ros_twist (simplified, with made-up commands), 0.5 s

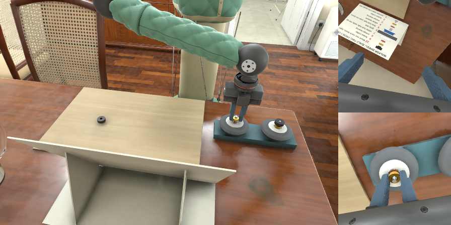R 818 65 79, 0 0 -100, 11 99 0, 20. L 934 76 512, 30 -33 -90, 5 94 -33, 110. Camera 1414 -126 578, -77 -5 -64, -7 100 1

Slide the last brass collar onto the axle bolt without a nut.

right_twist: {linear: {x: 0.001, y: 0.000, z: -0.013}, angular: {x: 0.00, y: 0.00, z: 0.00}}
right_gripper: {position: 0.031}
left_twist: {linear: {x: 0.000, y: 0.000, z: 0.000}, angular: {x: 0.00, y: 0.00, z: 0.00}}
left_gripper: {position: 0.110}
